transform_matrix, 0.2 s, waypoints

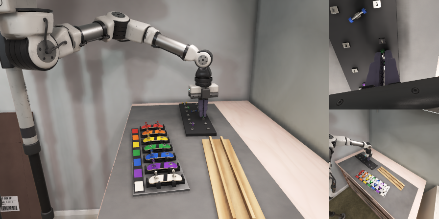R 789 173 38, 1 0 -100, 100 -2 1, 5. Base. Camera 500 -749 375, 13 94 -31, 99 -15 -2
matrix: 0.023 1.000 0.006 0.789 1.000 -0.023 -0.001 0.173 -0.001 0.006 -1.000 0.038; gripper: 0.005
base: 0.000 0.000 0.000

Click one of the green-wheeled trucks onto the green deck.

matrix: 0.130 0.991 0.006 0.788 0.991 -0.130 -0.002 0.172 -0.001 0.006 -1.000 0.054; gripper: 0.000
